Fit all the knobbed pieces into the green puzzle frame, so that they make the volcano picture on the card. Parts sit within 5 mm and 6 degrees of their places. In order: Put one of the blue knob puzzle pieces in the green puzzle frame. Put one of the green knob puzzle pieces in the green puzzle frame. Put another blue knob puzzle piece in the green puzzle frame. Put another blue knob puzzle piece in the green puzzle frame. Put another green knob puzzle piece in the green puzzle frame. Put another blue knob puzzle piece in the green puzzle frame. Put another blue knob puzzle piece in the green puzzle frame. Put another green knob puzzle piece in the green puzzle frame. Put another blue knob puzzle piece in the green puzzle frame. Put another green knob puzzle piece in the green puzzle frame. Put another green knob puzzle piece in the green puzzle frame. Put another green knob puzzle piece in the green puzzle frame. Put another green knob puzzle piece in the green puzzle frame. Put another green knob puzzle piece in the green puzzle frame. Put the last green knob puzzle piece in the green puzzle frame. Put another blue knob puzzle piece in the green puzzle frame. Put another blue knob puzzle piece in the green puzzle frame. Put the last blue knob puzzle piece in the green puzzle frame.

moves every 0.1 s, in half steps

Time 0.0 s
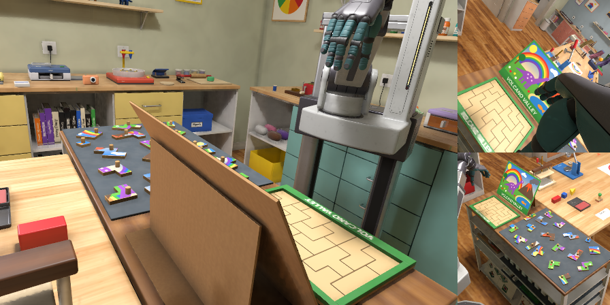C520 R557507408499600501438500421093t515490622i521603619m504605623r487605619l472601598e578470452

R498500500
hold
R496502500e498500502
Re500500500
Re498498502
Re500496502
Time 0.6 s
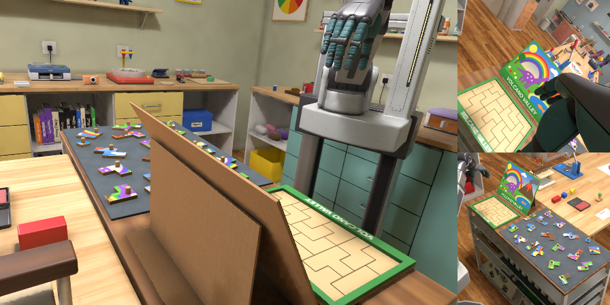C520 R557507408499600501438500421093t515490622i521603619m504605623r487605619l472601598e578470453

Re500496502
Re500494502
Re502496502
Re500494504
Re500496502
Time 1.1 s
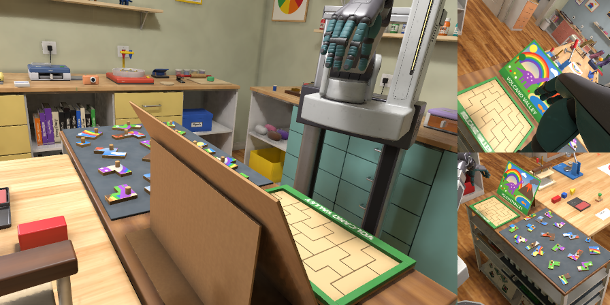C520 R557507408499600501439500421093t515490622i521603619m504605623r487605619l472601598e578468453

Re500494502
Re500492502
Re502494502
R498500500e502494502
Re502496500
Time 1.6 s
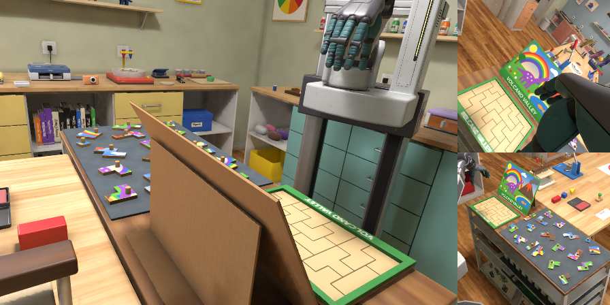C520 R557507408499600501438500421093t515490622i521603619m504605623r487605619l472601598e579466454

hold
Re500496502
hold
hold
hold
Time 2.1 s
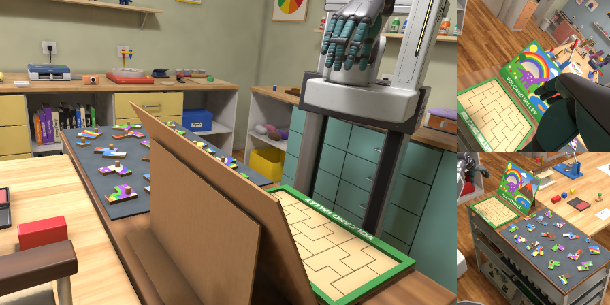C520 R557507408499600501438500421093t515490622i521603619m504605623r487605619l472601598e579466454

hold
hold
B503499500
B514496500
B526492500
B531490500
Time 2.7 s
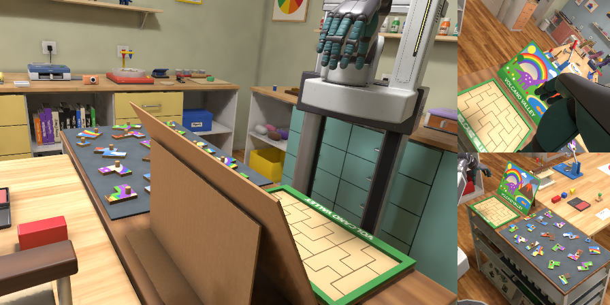C520 R553507405499600500438500421093t515490622i521603619m504605623r487605619l472601598e574466451

B525491500
hold
hold
R507494505
hold
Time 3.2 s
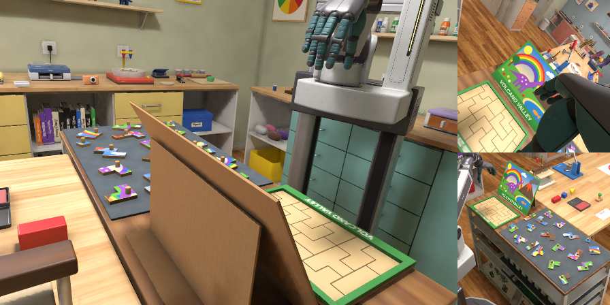C520 R547507401499600500439500421093t515490622i521603619m504605623r487605619l472601598e568465448

hold
hold
hold
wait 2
Ri501500500r500493502l500498501
Ri502500500m501500500r500464501l501481507
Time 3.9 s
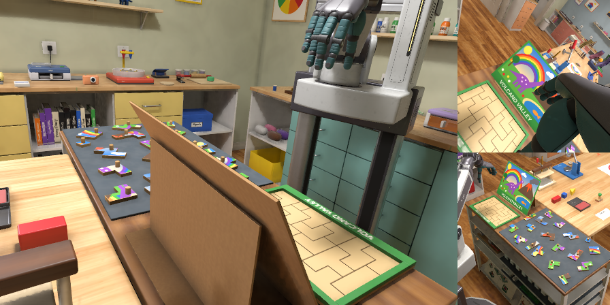C520 R547507401499600501438500421093t515490622i521603619m504605623r487604620l472601599e568465447

Ri502500500m502500500r501442485l504457503
Rm502500500r503440464l509440482
Rr504463462l509453467
Rr503485473
Rl502495487
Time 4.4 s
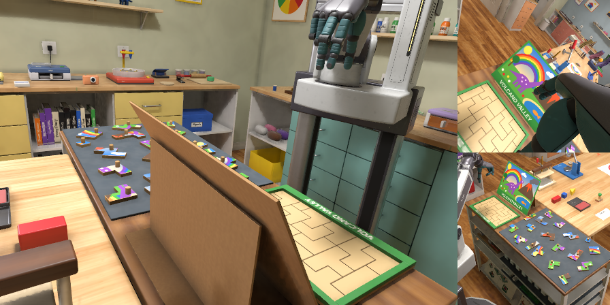C520 R547507401499600501438500421093t515490622i523603619m506605623r491533584l480534577e568465447

Rr500499495l502498494
R492502499500504500500t500504500i500497501m500496500r500499497
R482504500500510500500t500507500i500494502m500493500
R468510501500518500500t500510500i500491503m500490500r500500499
R456518503500528500500t500511500i500492502m500489500
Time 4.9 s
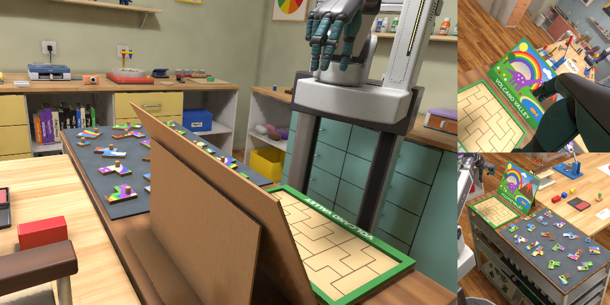C520 R544508401499600501433500426086t515497622i523598621m506598623r491531578l482532571e567466446

R448526505500534500500t500511500i500491502m500489500
R445530510500536500500t500511500i500491501m500489500
R445534516500538500500t500510500i500490501m500489500
R446538520500538500500t500507500i500490500m500489500
R448542523500538500500t500506500i500489500m500489500
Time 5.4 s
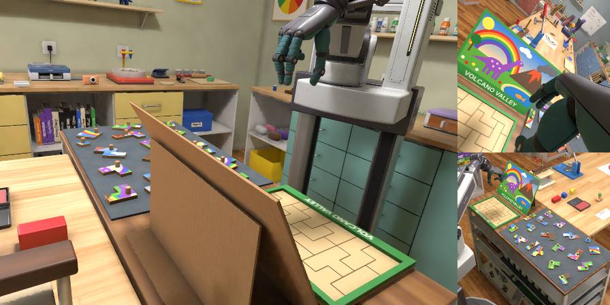C520 R530517405500600501412500452054t515513622i523583623m506580623r491531579l482532571e561473444

R449544527500538500500t500505500i500489500m500489500
R449548531500538502500t500506500i500489500m500495500
R449550533502538502500t500506500i500495500m500495500
R451550533502538500500t500507500i500495500m500496500
R451552533500538500500t500508500
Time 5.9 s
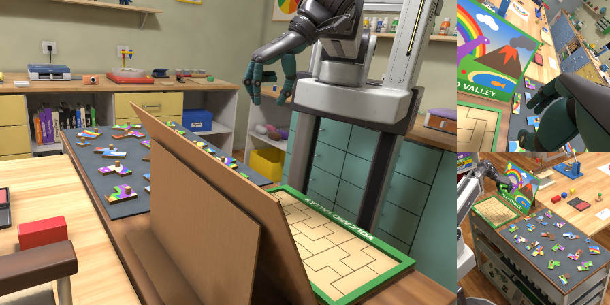C520 R517529413500600501401500486032t515522622i523569623m506569623r491531579l482532571e554483443

R451554535500538500500t500504500
R449552535500538502500m500499500
R451552535502538502500t500502500
R451554535502538500500
R451554531500536500500
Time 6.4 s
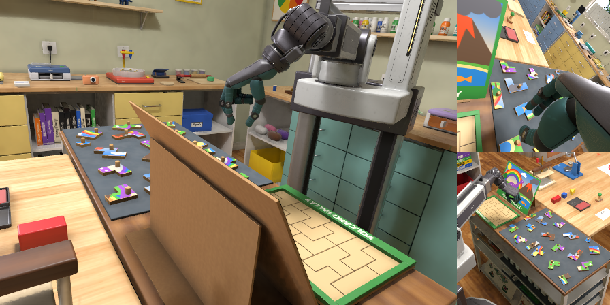C520 R505544423500600500402500521025t515527622i523567623m506567623r491531579l482532571e545495442

R449552529500538500500
R449550527502538500500
R448550525502538500500
R448548521500538500500
R448544517500538502500
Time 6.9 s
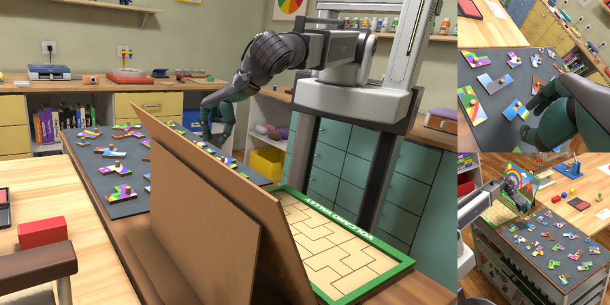C520 R491558430501600500416501554024t516528622i523567623m506567623r491531579l482532571e531506439

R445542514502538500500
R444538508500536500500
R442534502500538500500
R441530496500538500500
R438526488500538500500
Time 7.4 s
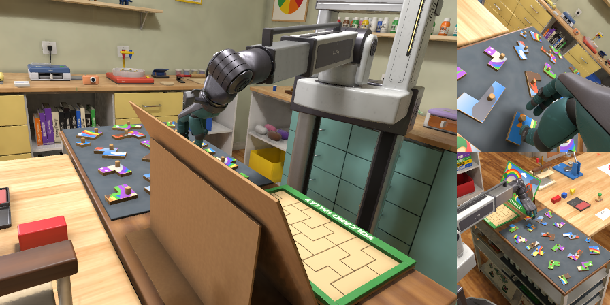C520 R477568432501600500440501580024t516528622i523567623m506567623r491531579l482532571e512514431

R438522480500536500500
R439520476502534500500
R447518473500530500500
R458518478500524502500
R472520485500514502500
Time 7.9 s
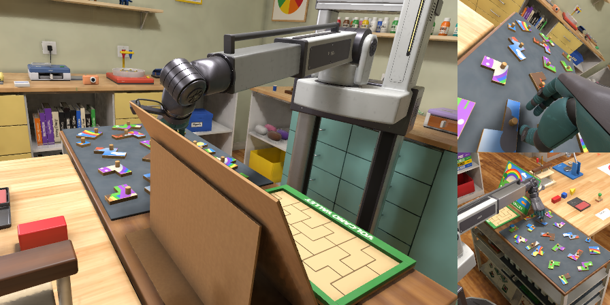C520 R462573426500600500466500594024t516528622i523567623m506567623r491531579l482532571e492519420

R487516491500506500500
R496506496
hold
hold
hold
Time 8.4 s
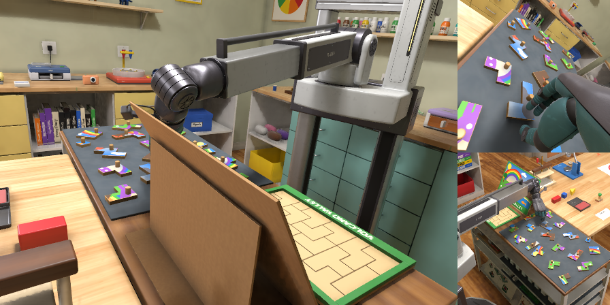C520 R460575425500600500468500595024t516528622i523567623m506567623r491531579l482532571e490521418

R493500515500502500500
R485500532500506500500
R477502549500508500500
R474502557500508500500
R479504548500508500500
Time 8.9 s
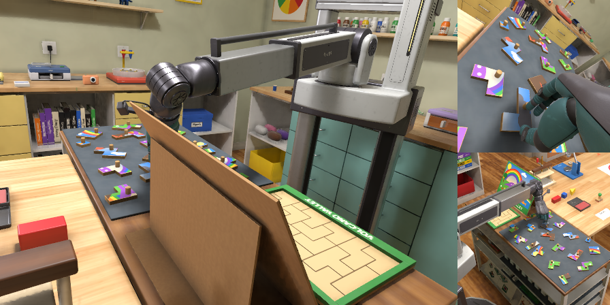C520 R457575434500600500473500596024t516528622i523567623m506567623r491531579l482532571e486521426

R485504534
R492504517500502500500
hold
hold
hold
hold
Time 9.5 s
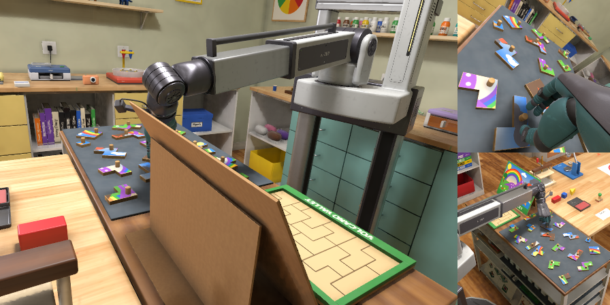C520 R455576439500600500475500597024t516528622i523567623m506567623r491531579l482532571e484522430

R497508506
R493516513
R493522511
R496524504
R500518500
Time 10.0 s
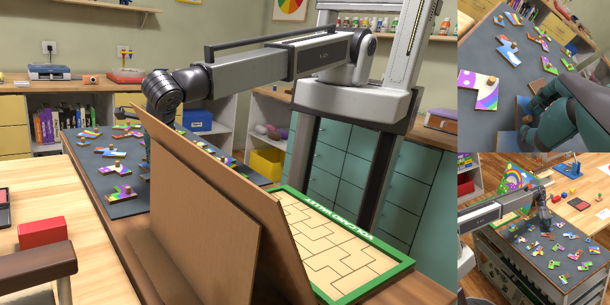C520 R454581441500600500475500597024t516528622i523567623m506567623r491531579l482532571e483526431

R500512500
hold
hold
hold
Rt499504500i500496500m500496500
R498500498t499506500i500494500m500495500
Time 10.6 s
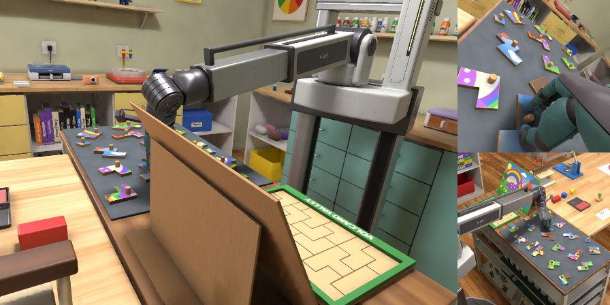C520 R454582441500600500475500597020t515530622i523565623m506565623r491531579l482532571e483527432

Rt500506500i500494499m500495500
Rt500506500i500495499m500495500
Rt500505500m500495500
Rt500505500m500495500
Rt500505500m500495500
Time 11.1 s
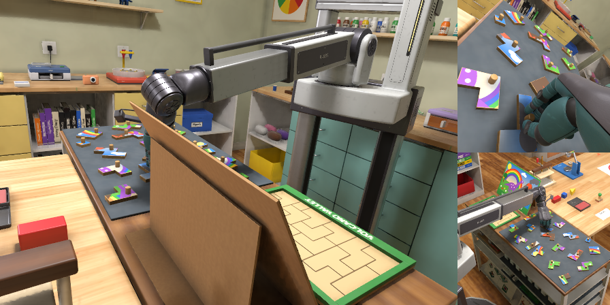C520 R454582441500600500475500597006t515537623i523559622m506558623r491531579l482532571e483527431

Rt500500499m500499499
hold
Rm500500499
Rt500506498i500503500m500497499r500500499
Rt500507498m500496499r500499496l501500497
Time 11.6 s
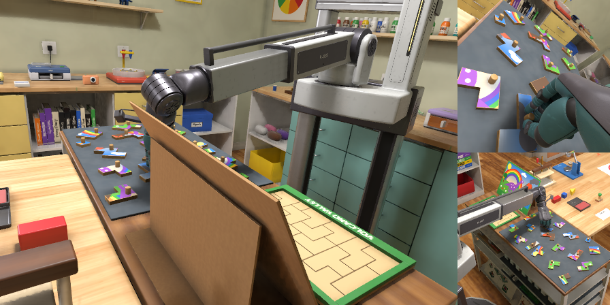C520 R454582441500600500475500597006t515538622i523561622m506557623r491531578l482532570e483527431

R500490500l501499497
R500472500t500503499i500499500r500499496l501499496
R504458498500494500500i499497500m501500500r500499496
R509448493500484500500i499496500m500501501r500499496l501500498
R517454486500476500500
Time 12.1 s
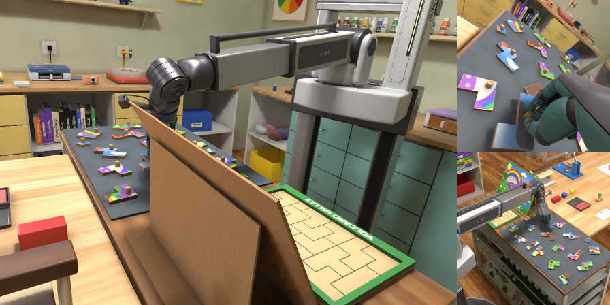C520 R455572440500600500468500595003t515540621i523562623m506555623r492530573l482531565e485520432

R520470484500468500500i500497499l501500499
R524488483500462500500m500499500r500500498
R526498481500462500500t501503500
R526500481500462500500
R526500483500462500500
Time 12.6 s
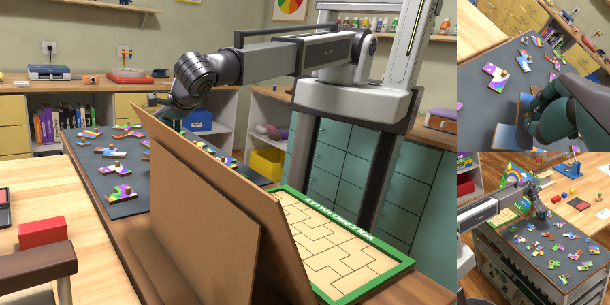C520 R462570435500600500438500578003t515539622i524561623m506555623r492530572l483531564e498516433

R528500483500462500500
R526500483498462500500
R527500485498460500500
R529500485500462500500
R529500485500462500500
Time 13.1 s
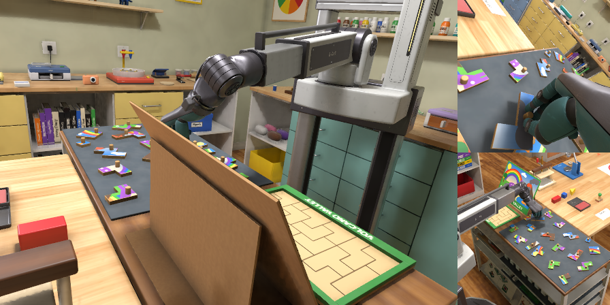C520 R470570431500600500414500551003t515540622i524561623m506554623r492530572l483531564e511516437

R526500483498462500500
R527500485498462500500
R527500485500462500500
R526500483500462498500t501504498i499497499m500499499
R526500483498462498500
